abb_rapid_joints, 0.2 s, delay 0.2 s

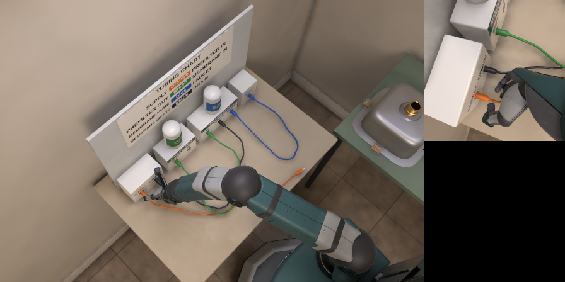R joints -27 63 90 4 134, 622 304 838, 43 70 -57, 2 -63 -77, 19, tips 16 23 107, 17 70 107, 6 44 72. Torso joints 733. Camera 147 403 2287, 32 -26 -91, -62 -79 1
MoveAbsJ [-27.2,62.6,90.1,4.0,134.1], vmax, fine, tool0;
g_MoveTo 18.7;
Set_thumb [16.3,23.4,106.6];
Set_index [16.9,70.0,107.3];
Set_middle [6.1,44.3,72.0];
Set_torso [732.6];

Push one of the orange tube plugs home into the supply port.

MoveAbsJ [-25.6,52.1,108.6,-9.6,120.2], vmax, fine, tool0;
g_MoveTo 17.2;
Set_thumb [16.8,23.8,106.7];
Set_index [16.9,69.8,107.3];
Set_middle [6.6,43.6,74.1];
